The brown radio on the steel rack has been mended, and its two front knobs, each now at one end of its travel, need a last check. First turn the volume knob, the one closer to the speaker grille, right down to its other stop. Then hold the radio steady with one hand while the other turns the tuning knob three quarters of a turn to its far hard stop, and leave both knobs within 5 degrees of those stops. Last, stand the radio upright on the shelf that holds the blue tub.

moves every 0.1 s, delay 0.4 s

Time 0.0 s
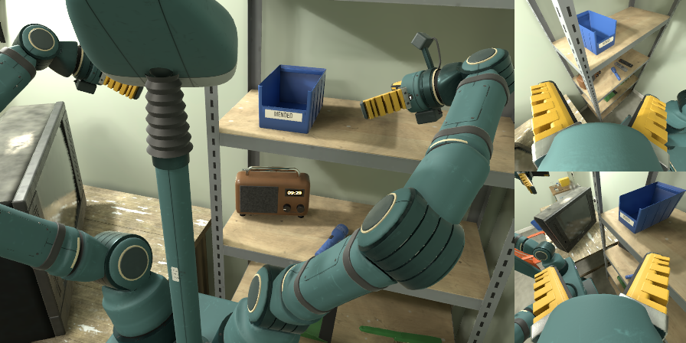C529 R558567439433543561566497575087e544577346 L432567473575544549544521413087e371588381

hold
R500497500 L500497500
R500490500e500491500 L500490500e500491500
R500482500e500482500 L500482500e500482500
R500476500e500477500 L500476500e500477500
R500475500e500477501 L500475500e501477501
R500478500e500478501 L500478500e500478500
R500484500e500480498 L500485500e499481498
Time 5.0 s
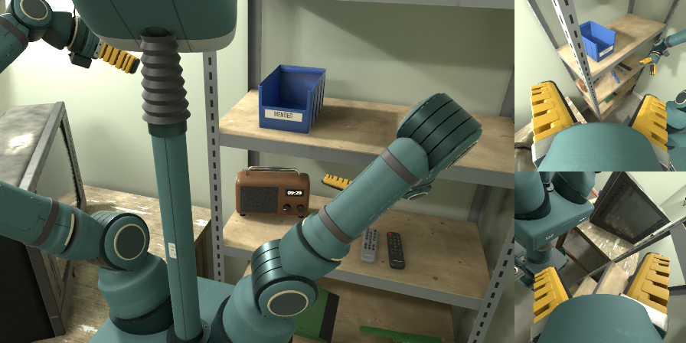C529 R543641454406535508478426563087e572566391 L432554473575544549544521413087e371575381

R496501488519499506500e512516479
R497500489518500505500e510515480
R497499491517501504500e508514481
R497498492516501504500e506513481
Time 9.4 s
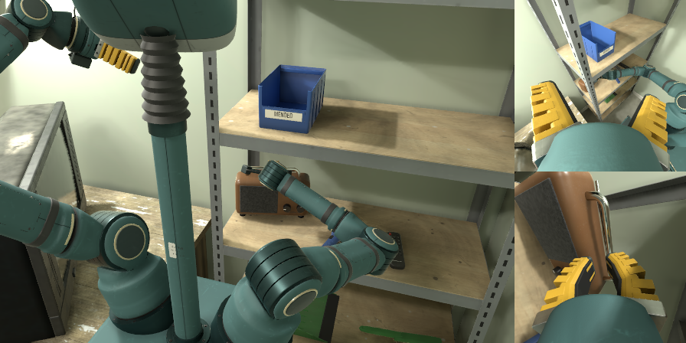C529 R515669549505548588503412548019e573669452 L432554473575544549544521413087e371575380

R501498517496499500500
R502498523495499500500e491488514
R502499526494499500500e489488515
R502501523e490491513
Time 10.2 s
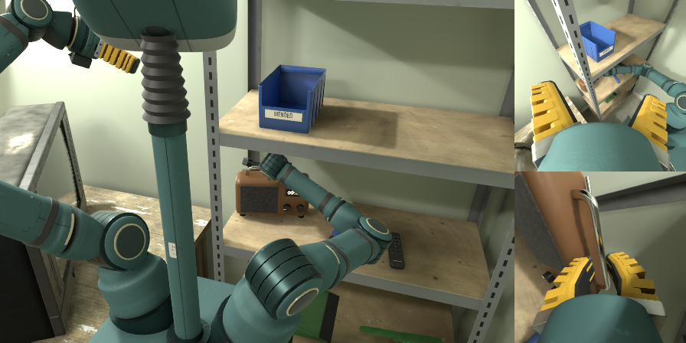C529 R516669559504554584503416554019e569663459 L432554473575544549544521413087e371575381

R500504506
hold
hold
hold
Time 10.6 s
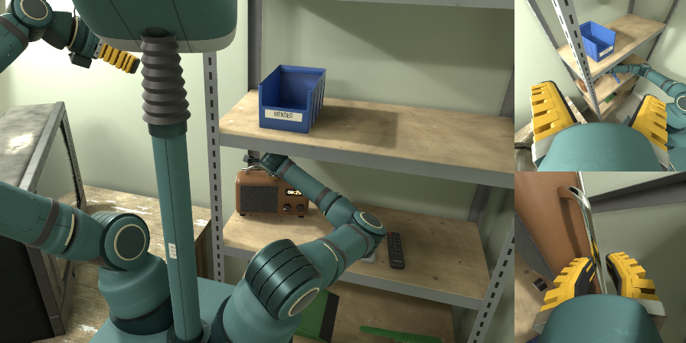C529 R516671564504555583503417555019e567663460 L432554473575544549544521413087e371575381

R500501501500500500481
hold
hold
hold
hold
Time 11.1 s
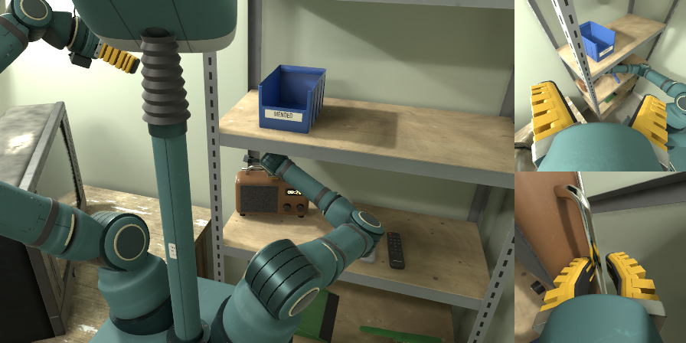C529 R516671565504555583503417555019e567663461 L432554473575544549544521413087e371575381

hold
hold
hold
R500499500
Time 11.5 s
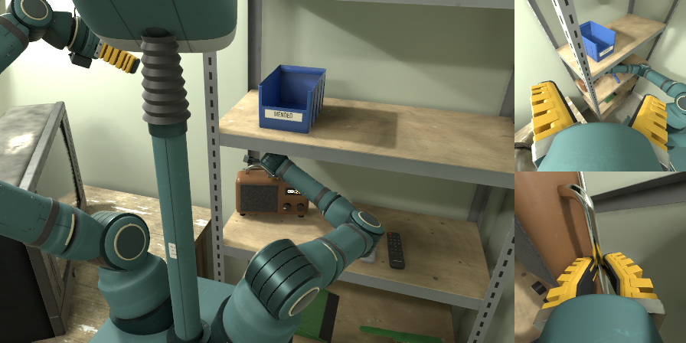C529 R516672565504555583503417555010e567663461 L432554473575544549544521413087e371575381

R500498500
R500496499
R500493497
R500492493
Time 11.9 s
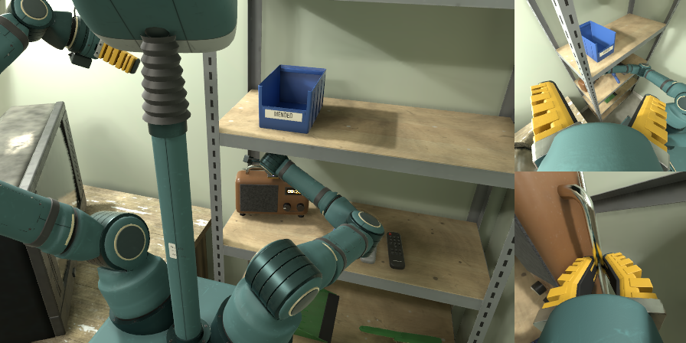C529 R516672565504555583503417555009e567663461 L432554473575544549544521413087e371575381

R500492489
R499495487
R499494487e504503495
R499495491
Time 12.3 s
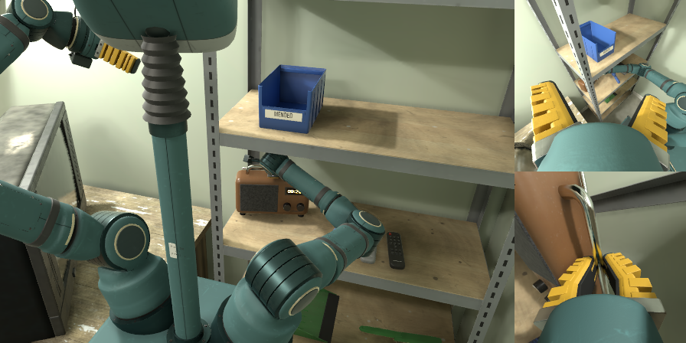C529 R516671564504556583503417556009e567663460 L433554474575544549544521413087e371575381

hold
hold
hold
R500497493
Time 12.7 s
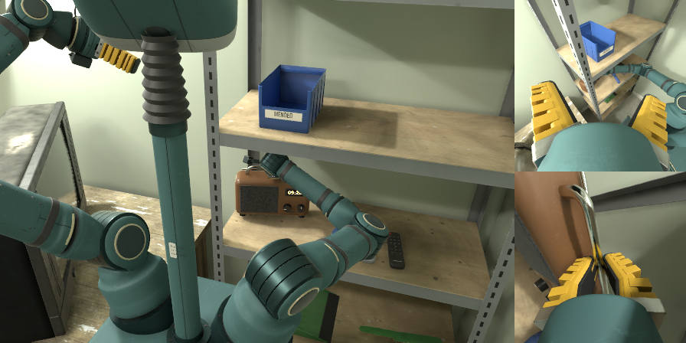C529 R516669559504556583503417555009e569664458 L433554473575544549544521413087e371575381

R499497484
R500497475500502499500
R500498471500504500500e508507490
R500498472500506500500
